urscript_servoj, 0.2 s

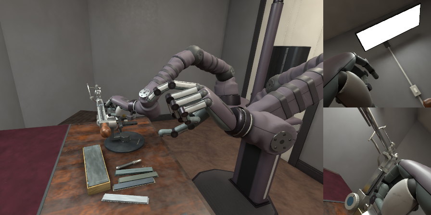R joints -27 74 -11 59 72 -70 -55, 818 -95 173, 57 -48 -67, 51 -43 75, 0, tips 22 46 89, 16 43 141, 6 35 80, -9 32 71, -22 31 63. L joints 69 39 51 107 -62 -53 5, 723 423 361, 90 -29 -33, -34 0 -94, 45, tips 15 1 140, 15 -84 140, 7 -35 80, -9 -32 70, -22 -32 63. Torso joints 539. Camera 838 744 500, -33 -88 -33, -94 33 4
servoj([-0.4653, 1.2851, -0.1859, 1.0356, 1.2585, -1.2268, -0.9594]) # right
rq_move(255) # right
set_thumb([0.022, 0.046, 0.089]) # right
set_index([0.016, 0.043, 0.141]) # right
set_middle([0.006, 0.035, 0.080]) # right
set_ring([-0.009, 0.032, 0.071]) # right
set_little([-0.022, 0.031, 0.063]) # right
servoj([1.1986, 0.6777, 0.8818, 1.8732, -1.0767, -0.9247, 0.0879]) # left
rq_move(154) # left
set_thumb([0.015, 0.001, 0.140]) # left
set_index([0.015, -0.084, 0.140]) # left
set_middle([0.007, -0.035, 0.080]) # left
set_ring([-0.009, -0.032, 0.070]) # left
set_little([-0.022, -0.032, 0.063]) # left
set_torso([0.539])

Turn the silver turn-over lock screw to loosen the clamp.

servoj([-0.4542, 1.3207, -0.1875, 1.0122, 1.2507, -1.2248, -0.9413]) # right
servoj([1.1986, 0.6776, 0.8815, 1.8730, -1.0777, -0.9246, 0.0876]) # left
set_thumb([0.015, 0.001, 0.139]) # left
set_index([0.015, -0.085, 0.140]) # left
set_middle([0.007, -0.035, 0.079]) # left
set_ring([-0.009, -0.033, 0.069]) # left
